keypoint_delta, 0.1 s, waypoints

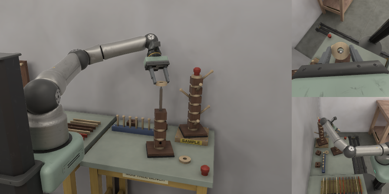R 72 307 1138, 21 72 -66, -95 0 -31, 53. Base. Camera 1391, 0 32 95, 100 -1 0

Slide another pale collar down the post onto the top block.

R499508500492499498512499502 B500499500
